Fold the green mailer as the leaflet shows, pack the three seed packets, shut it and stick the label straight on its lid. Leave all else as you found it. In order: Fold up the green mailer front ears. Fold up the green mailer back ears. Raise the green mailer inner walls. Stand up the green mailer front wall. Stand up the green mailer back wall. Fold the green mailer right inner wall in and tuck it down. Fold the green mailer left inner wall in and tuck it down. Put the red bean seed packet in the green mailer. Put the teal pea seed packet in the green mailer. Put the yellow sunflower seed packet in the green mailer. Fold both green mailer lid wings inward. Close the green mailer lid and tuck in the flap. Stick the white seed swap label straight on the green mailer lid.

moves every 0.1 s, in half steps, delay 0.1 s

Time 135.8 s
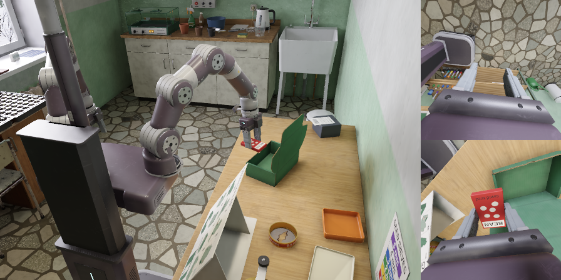C532 R538689545510599490566500575057e496586514 L357698588515599500533495594059e354581553

R566572543504494496500
R564574541504494498500
R552582534504494498500
R540592526
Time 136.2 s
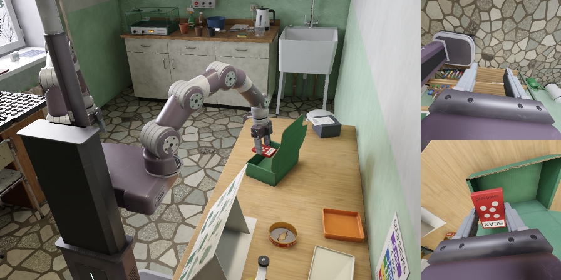C532 R552704555511599492563499578057e506604521 L357698588515599500533495594059e354581553

R524600516502496498500
R510598506
R502586500
R500566498500500498500
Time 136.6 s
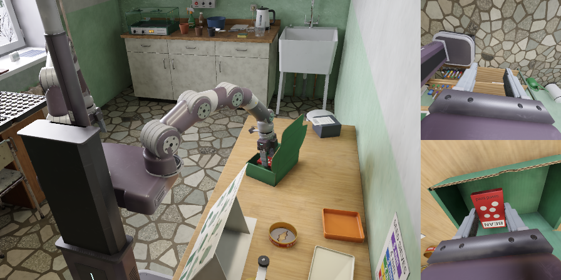C532 R558725559512599493560498580057e511625525 L357698588515599500533495594059e354581553

R498536498
hold
hold
hold
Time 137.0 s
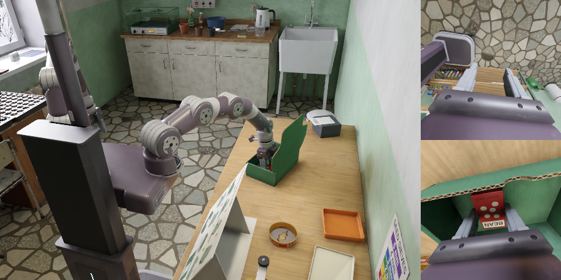C532 R558734559513599493560498580057e511633526 L357698588515599500533495594059e354581553

R498500498500500500513
hold
R500498500
hold
